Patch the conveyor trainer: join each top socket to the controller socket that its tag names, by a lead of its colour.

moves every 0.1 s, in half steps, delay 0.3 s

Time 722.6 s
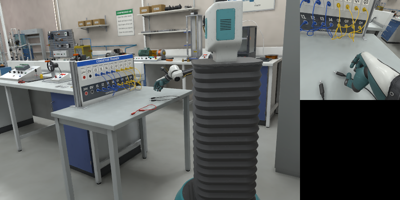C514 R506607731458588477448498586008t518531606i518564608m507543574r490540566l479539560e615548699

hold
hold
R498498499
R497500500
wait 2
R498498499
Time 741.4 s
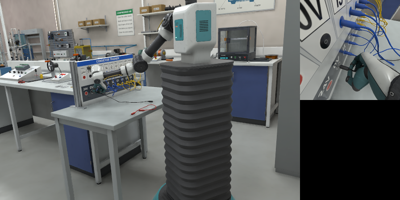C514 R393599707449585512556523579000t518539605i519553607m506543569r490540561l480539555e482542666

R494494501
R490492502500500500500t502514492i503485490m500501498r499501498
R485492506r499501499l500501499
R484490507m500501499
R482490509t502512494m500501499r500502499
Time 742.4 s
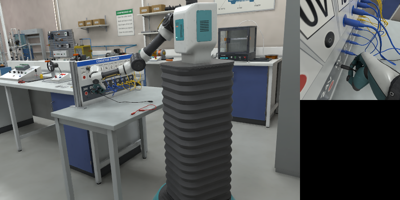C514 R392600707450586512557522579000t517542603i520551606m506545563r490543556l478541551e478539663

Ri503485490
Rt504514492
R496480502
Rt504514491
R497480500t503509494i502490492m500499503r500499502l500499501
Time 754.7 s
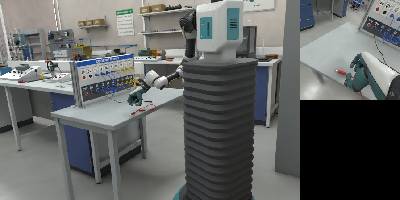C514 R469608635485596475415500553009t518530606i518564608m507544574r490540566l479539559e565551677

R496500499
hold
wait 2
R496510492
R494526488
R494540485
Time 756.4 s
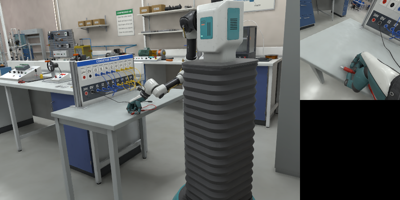C514 R467620632484596475415500553009t518530605i518564607m507544574r490540566l479539559e566557667

Rt501511495i502489495
R500502497t501510496i502491496m500500497r500500497
Rm500500497r500500497l501500497
Rt501508498i501493498m500500497
Rt501508497i501492497m500500497r500500497
Rt501509497i501491497m500500497r500500497l500500498
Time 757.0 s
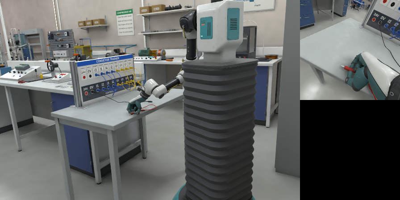C514 R467621632485596475415500553000t518536603i519558605m507544571r490540563l479539557e566557667

Rt501509496m500500497l500500498
hold
Ri502490496m500501497r499501498l500501499
hold
hold
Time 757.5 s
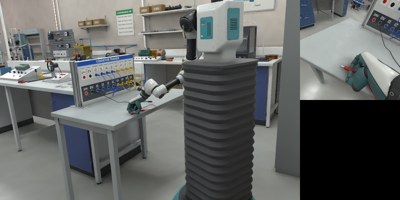C514 R467620632485596475415500553000t518537604i519558606m507544566r491540559l479539553e566557667

R501496498r500501499l500501499
R501488498
R500476497
R498464499502502501500t500506497i500494497r500501499l500501499
R496450502502506501500t500503499i500497498
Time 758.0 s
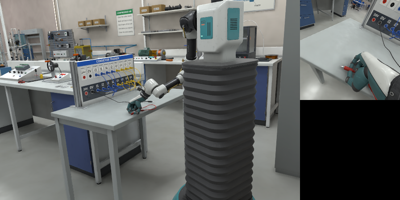C514 R467620632485596475415500553000t518537605i519558607m507545563r490541557l478541552e566557667

R490438510502512504500r500502499
R475426521505518507500
R461422533509524508500
R451436545509530505500t501505498i501495498
R449456554509536502500t501506498i501494498
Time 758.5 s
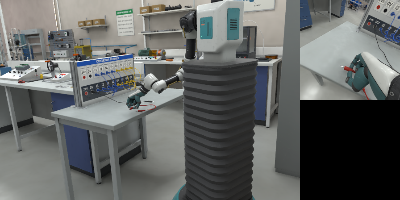C514 R466610634482596477418498557000t517536605i519558607m507545563r490543556l478542550e565555670

R447470560508540499500t501504498i500495498
R445472559507542501500t501505498i500494497
R446476554504540501500t501506497i501493496
R451480551502538501500t501508497i501492496
R460486540502532501500t501506497i501494497
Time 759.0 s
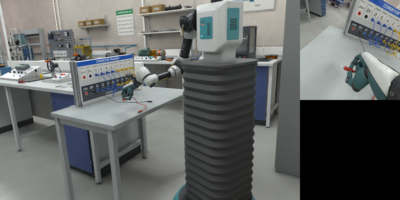C514 R454598647475596489437492577000t518537605i518558607m507545563r490543555l478542550e553552675

R471488530502524501500t501504498i501495498
R485494516500514500500
hold
hold
hold
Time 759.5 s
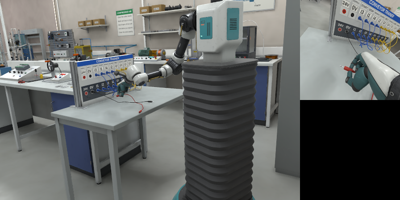C514 R444595657472596497459491591000t518536605i518558607m507545563r490543555l478542550e540551673

hold
hold
B503497500
B510488500
B521477500
B531466500
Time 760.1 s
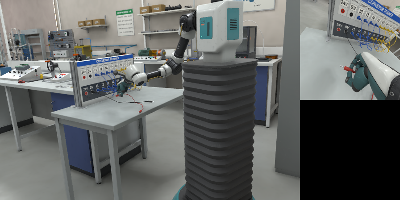C514 R443595658472596497460491591000t518536605i519558607m507545563r490543555l478542550e539550673

R487504500 B536460500
B537459500
B533464500
B525473500
B512486500
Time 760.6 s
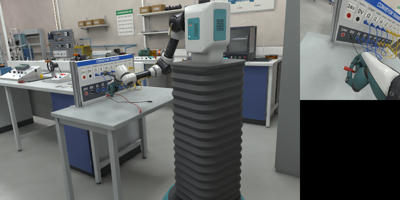C514 R423595662472596497460491591000t518536605i519558607m507545563r490543555l478542550e522551677

hold
hold
hold
hold
hold
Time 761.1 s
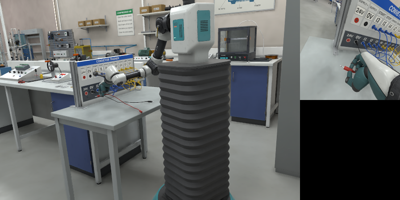C514 R411595665472596497460491591000t518536605i519558607m507545563r490543555l478542550e508550682

hold
hold
hold
hold
hold
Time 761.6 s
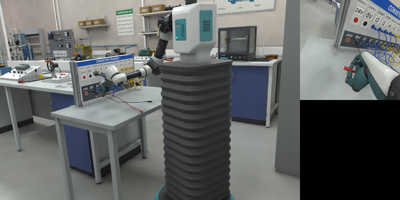C514 R411595665472596497460491591000t518536605i519558607m507545563r490543555l478542550e507550681

hold
R497498503499508502500
R495496509497516503500
R492494514495526506500
R491492518495532506500
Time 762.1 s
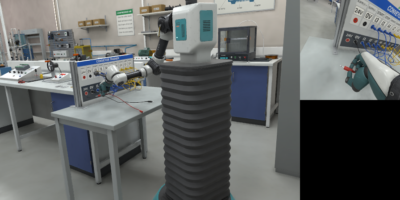C514 R412595665472596497460491591000t518536605i519558607m507545563r490543555l478542550e507550681

R489494520494536508500
R488496521494538508500
R487500523492540509500
R487500523492540509500
R487500523492540509500
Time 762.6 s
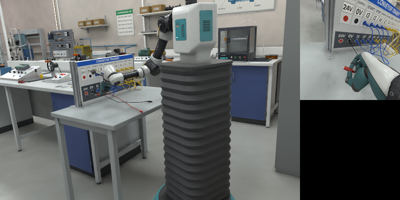C514 R409594670467594500483494598000t518536605i519558607m507545563r490543555l478542550e504551679

R488498521492540509500
R488498521492540509500
R486498520494540511500
R487498516492540509500
R487498510492538509500
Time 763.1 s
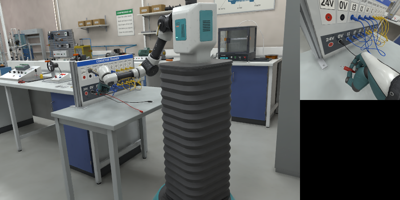C514 R406595676461592506516501599000t518536605i519558607m507545563r490543555l478542550e498551674

R485498506490538510500
R480502502487536507500
R470508515482530506500
R461512533481520505500
R464512551483512502500i501494496
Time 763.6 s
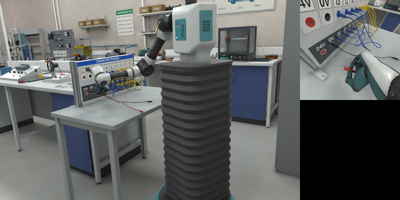C514 R402595679456589512546510588000t518536605i519558607m507545563r490543555l478542550e490550669

R473506553487506500500t500506498i501493496
R487500536493502499500t501507497i502492495
Rt501509496i502491495
R503496500t501505498i501495497
hold
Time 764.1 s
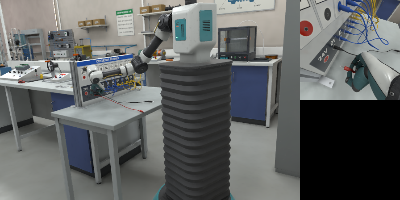C514 R394598688456590507557522579000t518536606i519558607m507545563r490543555l478542550e481544668

Rt501504499
hold
hold
hold
hold
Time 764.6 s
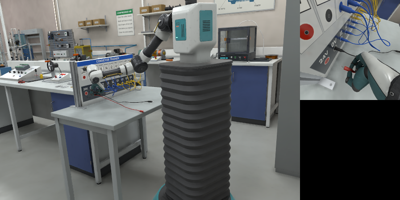C514 R394598689456590506557522579000t518536606i519558607m507545563r490543555l478542550e481543669

R488496508502500501500
R473498517
R466498524
R468498520
R475496518502502501500t501505497i501496498
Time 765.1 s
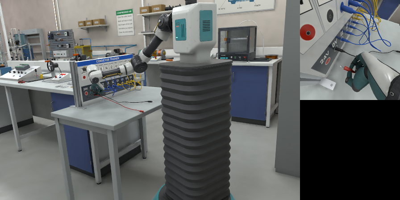C514 R392598690456590506557522579001t518536606i519558607m507545563r490543555l478542550e480543668

R480496515
hold
R497494503
R503494500
hold
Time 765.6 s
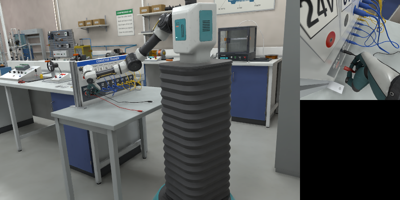C514 R385599695456589507557522579000t518536606i519558607m507545563r490543555l478542550e472539662

hold
hold
hold
R506494499
hold
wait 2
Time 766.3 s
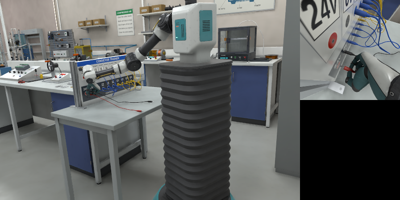C514 R385599695456589507557522579000t518536606i519558607m507545563r490543555l478542550e471538661

R499494502
R496496505
R493496505
R495496506
hold
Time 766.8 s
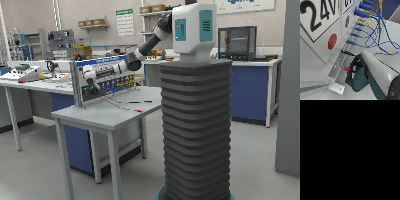C514 R385599695456589507557522579000t518536606i519558607m507545563r490543555l478542550e472538661

hold
hold
R503494500
R502492501
R500492503500500503500
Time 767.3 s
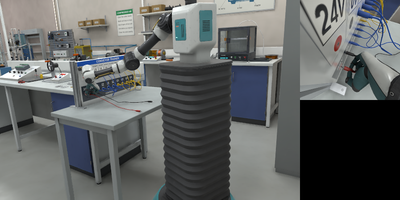C514 R383599696456589507557522579000t518536606i519558607m507545563r490543555l478542550e469537660

R499492504502500504500
R496494505503500505500t501506498
R493494505503502505500t502507497i501494497
R493494505503502505500t502508497i501493497
R493494505t502509496i501491496
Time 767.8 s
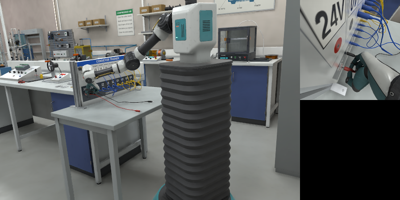C514 R383598697454589508557522579000t517536605i519558607m507545563r490543555l478542550e470537660

R497496503503500503500t502510495i501490495
Rt503511494i502490494
hold
hold
Rt502511495i502490495
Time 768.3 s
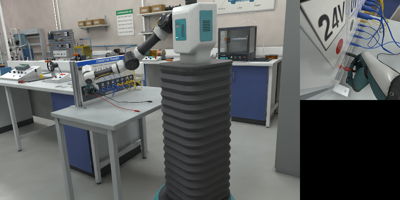C514 R382598698452587510557522579000t516537605i518558607m507545563r490543555l478542550e469536659

hold
Rt502510496i502491496m500500501r500499501l500500501
Rt502504498i501496498m500499505r500498504
R503494500t501498500i499502500m500499509r500498507l501498505
Rt501495501i499504501m499501508l501497508
R507496498i499504501m499500506
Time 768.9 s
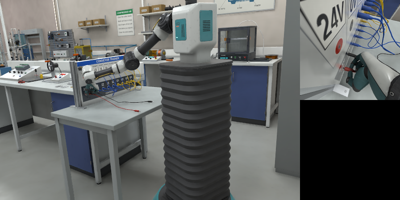C514 R382598698452587511557522579000t516537605i519558607m507545563r490543556l478542551e469536659

R512496492t501496501r500500502
R518496487t501499500r500500502
R523494485m500500501l500500501
R520496488t500501500i500499500r500500502
hold
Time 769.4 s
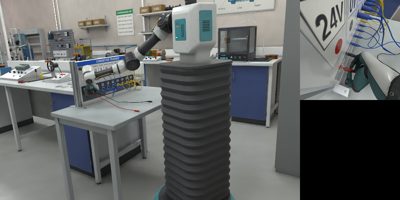C514 R382598697452587511557522579006t517532606i518562608m506544573r490541563l479539559e470537660

Rr500499501
Rr500499501
hold
Rt500504500i501495500
hold
R501496498t500504500i501495500
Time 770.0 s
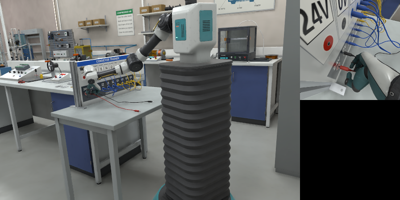C514 R385598695452587511557522579005t518532606i518562608m506544574r490540566l478539560e474540663

Ri500495500
Ri500495500
Rt500499499i500497499
Rt501506495i502492494m500500498r500500498l501501498
Rt502513491i503488490m500500497r500500497
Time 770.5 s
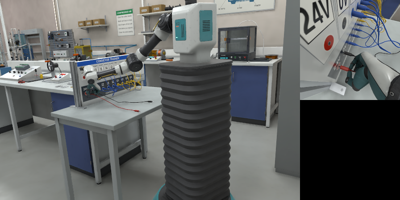C514 R385598695452587510557522579000t518536607i519556609m506544574r490540566l478539560e473540662

Rt501511494i502490493m500500497l501501497
Rt500508497i501492496m500500497r500500497
R503494500m500500497r500500497l500500498
Rm500500497r500500497l500500498
Rm500500497r500500497l500500498
